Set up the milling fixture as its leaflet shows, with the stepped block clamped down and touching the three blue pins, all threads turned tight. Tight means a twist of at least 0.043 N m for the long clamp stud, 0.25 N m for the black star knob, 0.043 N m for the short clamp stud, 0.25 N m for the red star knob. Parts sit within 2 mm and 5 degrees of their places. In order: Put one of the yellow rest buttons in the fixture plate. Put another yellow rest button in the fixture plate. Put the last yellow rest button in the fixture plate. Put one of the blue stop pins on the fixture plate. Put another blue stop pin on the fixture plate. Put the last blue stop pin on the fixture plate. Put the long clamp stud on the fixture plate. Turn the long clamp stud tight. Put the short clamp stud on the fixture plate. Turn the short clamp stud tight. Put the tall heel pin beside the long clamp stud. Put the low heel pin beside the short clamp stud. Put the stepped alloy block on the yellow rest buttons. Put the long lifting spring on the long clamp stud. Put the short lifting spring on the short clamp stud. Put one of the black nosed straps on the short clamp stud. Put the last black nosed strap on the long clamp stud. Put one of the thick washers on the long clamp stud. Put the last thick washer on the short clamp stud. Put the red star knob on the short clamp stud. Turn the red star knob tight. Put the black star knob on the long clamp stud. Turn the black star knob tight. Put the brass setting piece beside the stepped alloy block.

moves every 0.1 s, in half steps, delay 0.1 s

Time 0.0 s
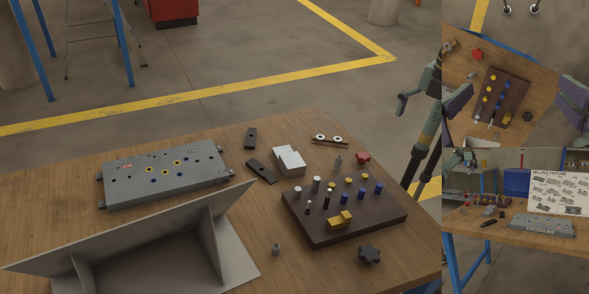C540 R613630416500600500566500425120e686601373

hold
B500499500
B499497501
B499494503
B498491505
B498488506
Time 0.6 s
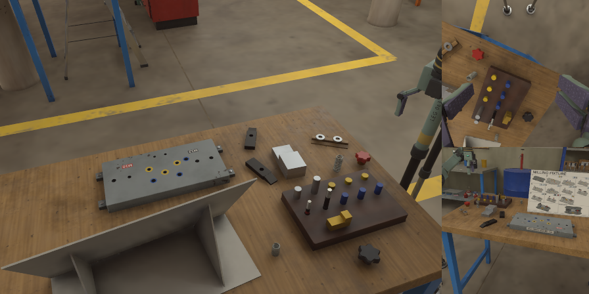C540 R613630416500600500567500425120e686601374

B497485507
B496482509
B496479511
B495477512
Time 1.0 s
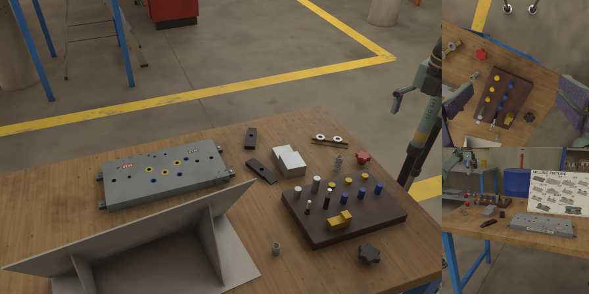C540 R611630419500600500568500427120e685601379

B495475513
B494471514
B494468515
B493467516
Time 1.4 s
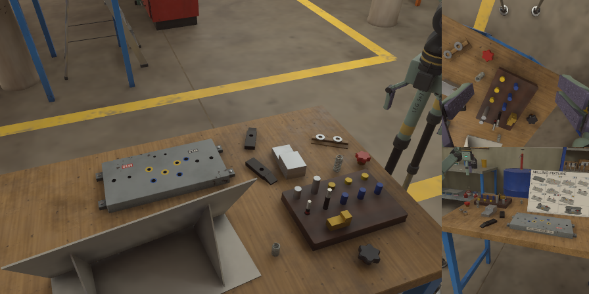C540 R609630425500600500571500429120e684601387

B493465518
B493463519
B493461519
B492459520
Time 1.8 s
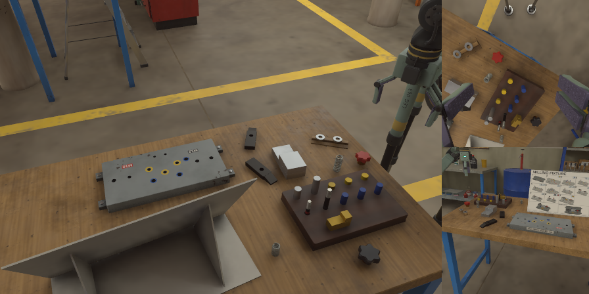C540 R605630432500600500574500433120e682601398

B492458521
B492457522
B492454523
B491454523
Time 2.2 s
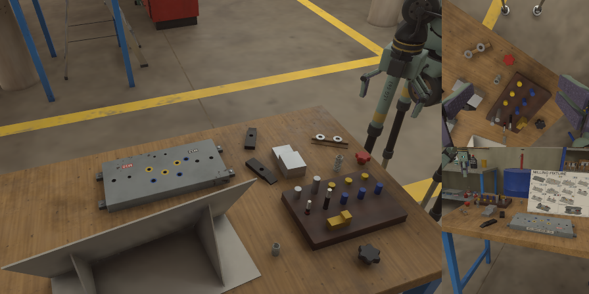C540 R599630440500600500578500438120e678601411

B491452524
B491452524
B491451524
B491452524
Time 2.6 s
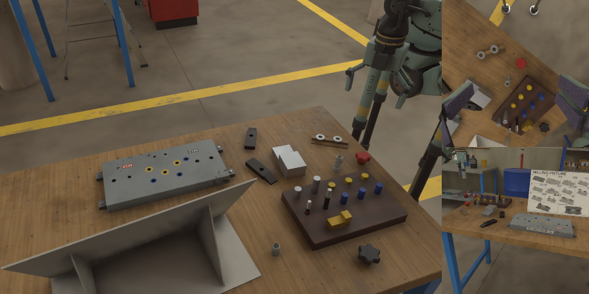C540 R592630449500600500582500443120e673601425

B491451524
B490451524
B490452524
B491452524
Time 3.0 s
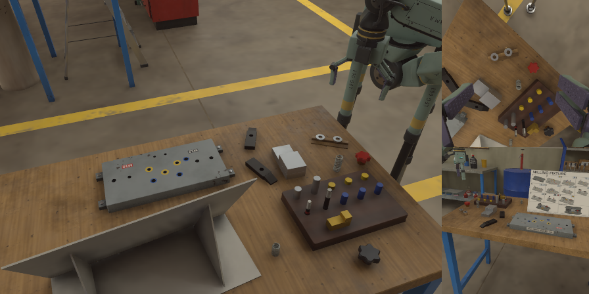C540 R584630458500600500586500449120e667601440

B492454523
B492454523
B491455523
B491456522
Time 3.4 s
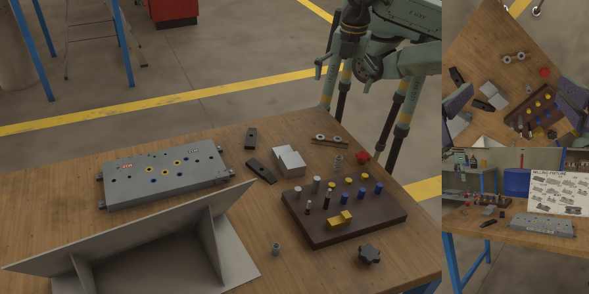C540 R576630466500600500589500455120e660601453

B492458521
B492459520
B493460520
B493462519
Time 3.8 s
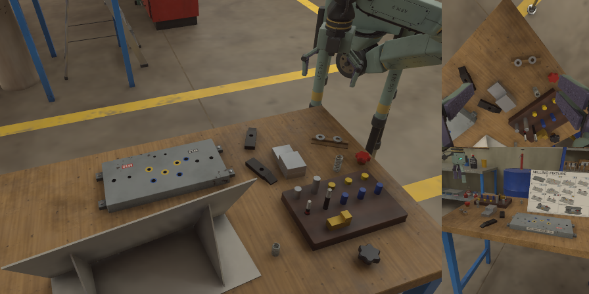C540 R569630473500600500592500460120e653601465

B493465518
B493468516
B494470515
B495472513
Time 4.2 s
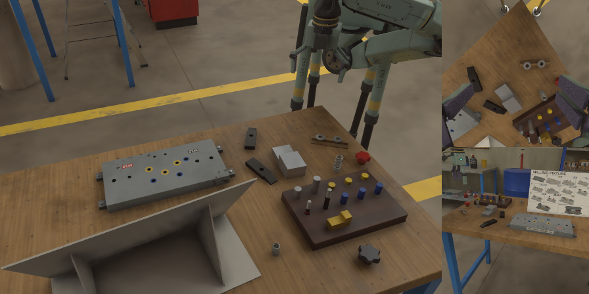C540 R562630478500600500594500465120e647601475

B495475512
B495478511
B496481510
B497483509
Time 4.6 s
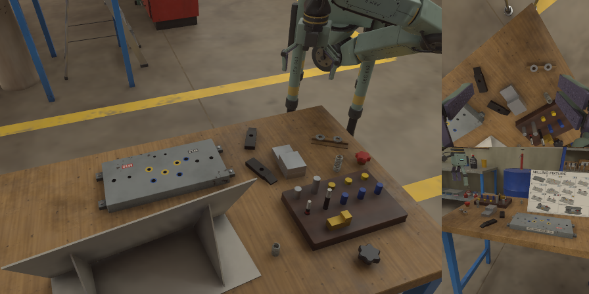C540 R557630482500600500595500468120e641601481

B497486507
B498489505
B498492504
B499495503
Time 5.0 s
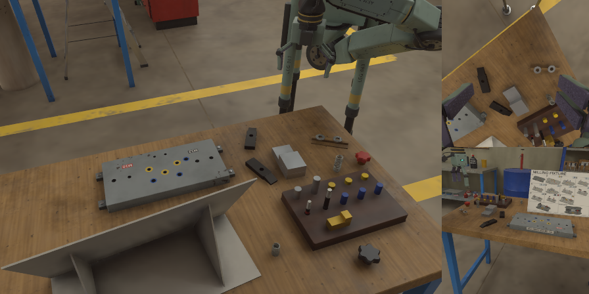C540 R554630484500600500596500470120e639601485

hold
B501497502
B502493505
B503487509
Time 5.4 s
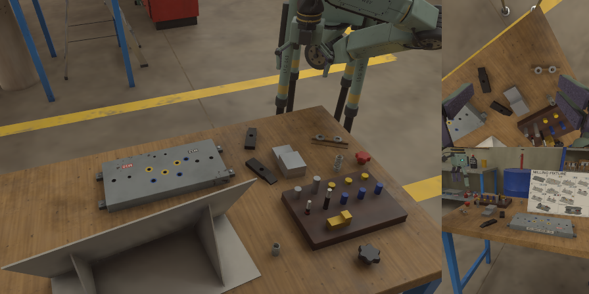C540 R554630484500600500596500471120e638601486

B504481512
B506476515
B508472518
B509468522
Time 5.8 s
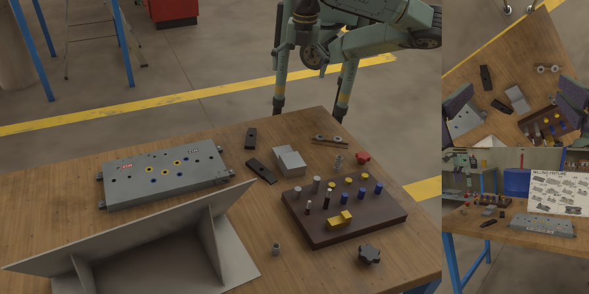C540 R550630483500600500597500474120e634601488

B509465524
B510461527
B512458528
B513456530
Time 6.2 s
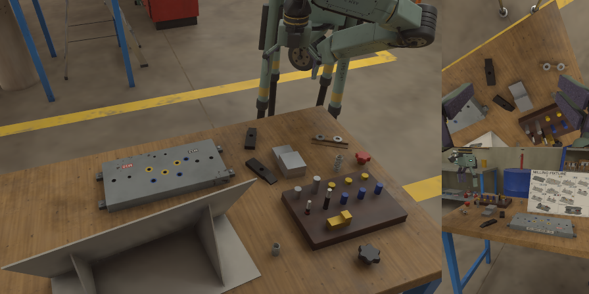C540 R544630480500600500598500481120e627601490

B513455531
B512455531
B512456530
B512457529
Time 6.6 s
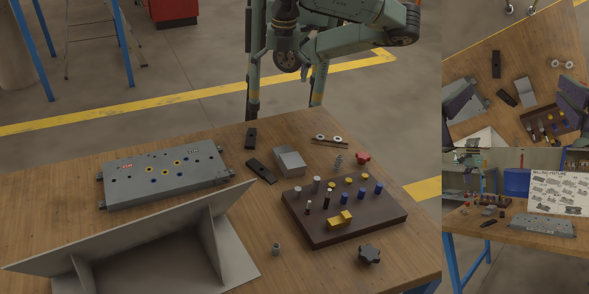C540 R535630475500600500599500489120e618601493

B512457529
B511460527
B511462526
B510465524
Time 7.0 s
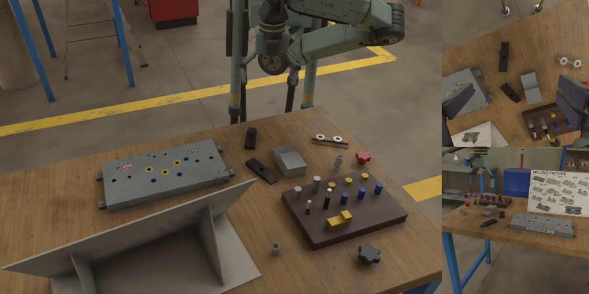C540 R528630470500600500600500498120e608601494

B508469521
B507473519
B505479514
B504483512
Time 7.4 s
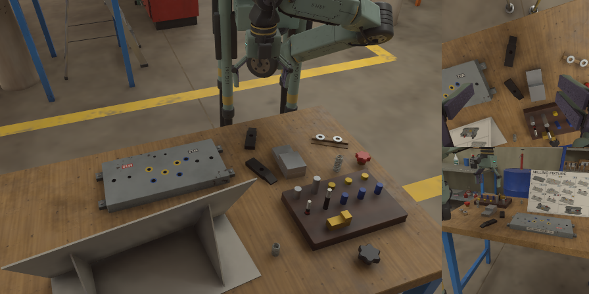C540 R522630466500600500600500504120e602601495

B503489508
B502494504
hold
hold
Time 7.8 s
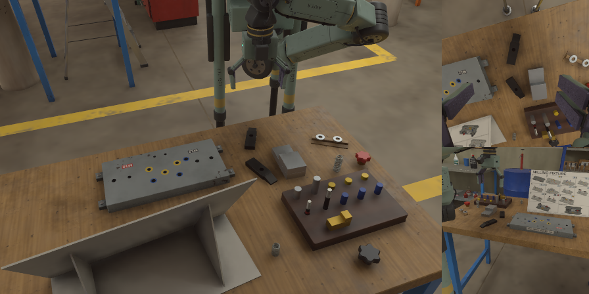C540 R520630464500600500600500506120e599601495

R502500499500498500460
R513506485500486500460
R526512469500470500460
R542520451500450500460
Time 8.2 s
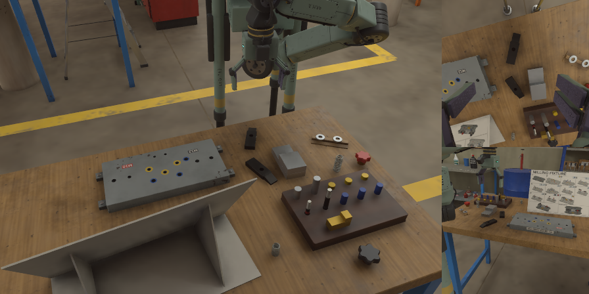C540 R521630463500600500600500510113e599601496

R555526436500436500460
R564530428500428500460e511490535
R567532424498424501460e508492527
R568532422497422499460e509512505
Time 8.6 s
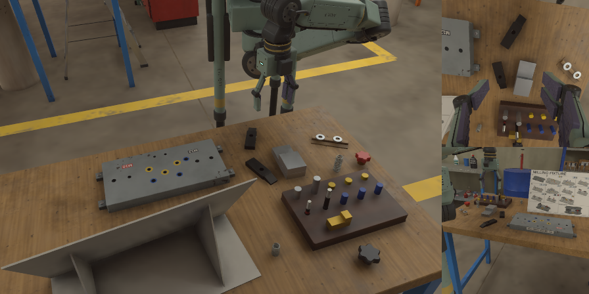C540 R531635451500600501587500549078e602601501

R566532422499424498465e508518492
R566532422499424498500
R567530424497422499500
R566530422497422499500e502522479
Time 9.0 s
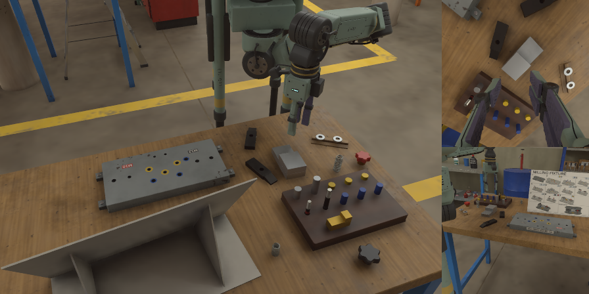C540 R546642435500600501549499587042e603602501

R564530423499424498500e500528471
R561532425499428498500
R556526434497432499500
R543520450497448499500
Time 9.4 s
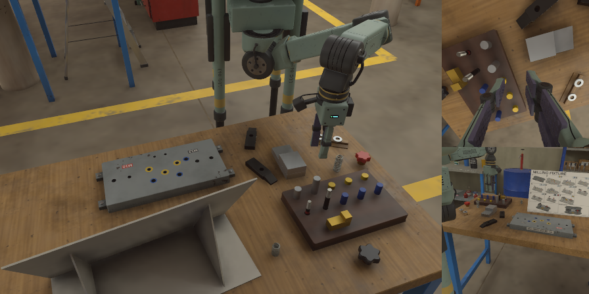C540 R559648420500600501496499600034e602606497

R528514465497466499500
R514506483499484498500
R504500494
hold
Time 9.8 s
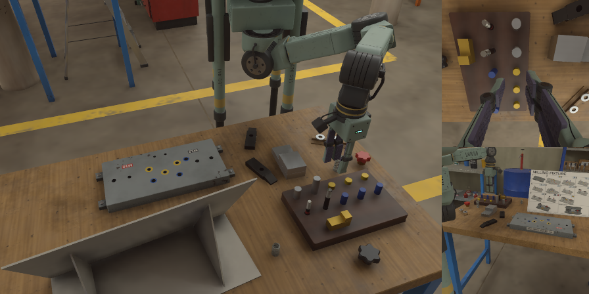C540 R566651412500600501470499595034e601606494

hold
R501516502
R501534502
R502552504498498501500
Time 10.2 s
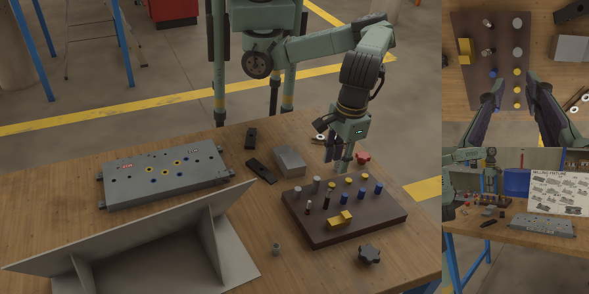C540 R566652412500600500470500595034e601607494

R500562504
R502562504
R500558504
R501546502
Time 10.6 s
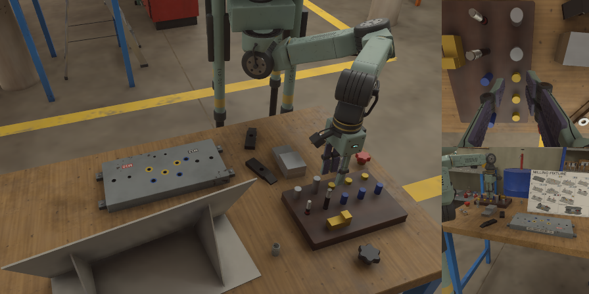C540 R566664413500600500469500595034e604612495

R500532500
R500516500
hold
hold
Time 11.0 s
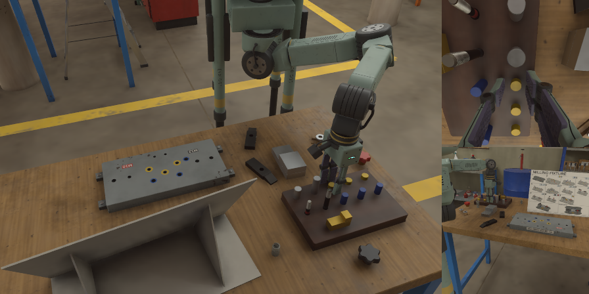C540 R566671413500600500469500595034e605615495

R500500500500500500474
hold
hold
hold
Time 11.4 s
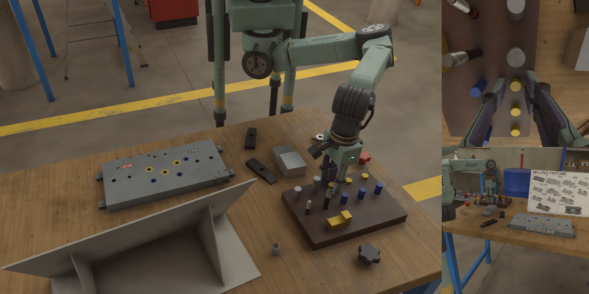C540 R566671413500600500469500595027e605615495

hold
hold
hold
hold
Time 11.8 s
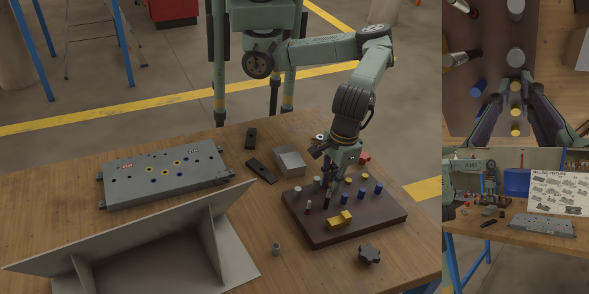C540 R566671413500600500469500595016e605615495

hold
hold
R500478500
R500454500
R493430503
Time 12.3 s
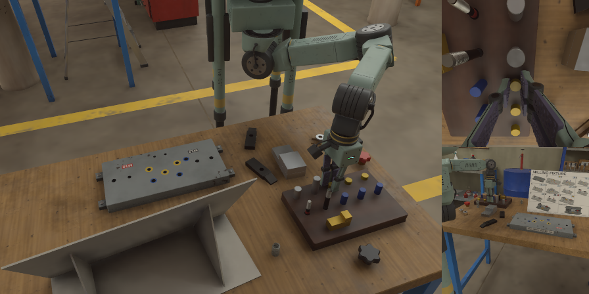C540 R566670413500600500469500595016e605614495

R478420505
R445442514
R412474524e487500475
R394500527e487512466
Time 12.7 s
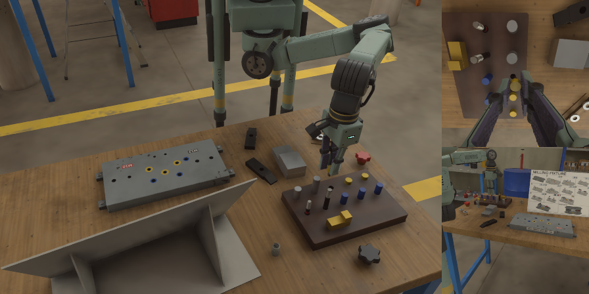C540 R561656414500600499469501595016e602608495

R394508527
R394510527
R392510528
R392510528e469516450
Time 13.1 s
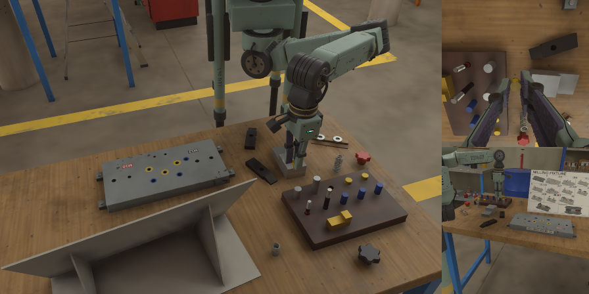C540 R539657420501600499469501595016e598608488

R394510527e467522445
R398510526
R394510527
R395510529e446506447
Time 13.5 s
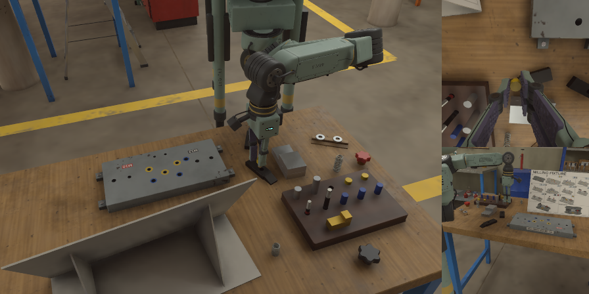C540 R517659425500600500469501595016e590609477

R397510528e443522440
R396510527e435514443
R396510527
R392508528
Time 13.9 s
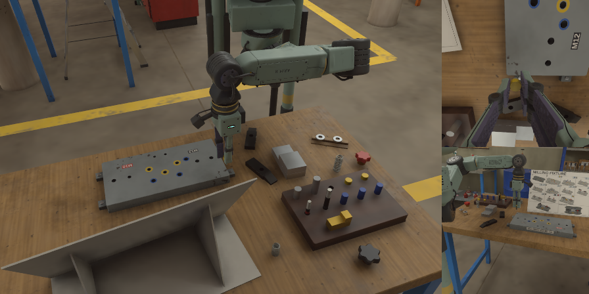C540 R496661431500600500469500595016e578611466

R394508527
R400508527e421524454
R407508526e422530458
R429510518
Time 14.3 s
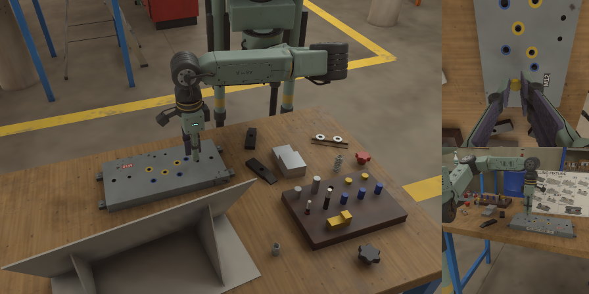C540 R474663437500600500469500595016e561611457

R455506511
R480502504
hold
hold
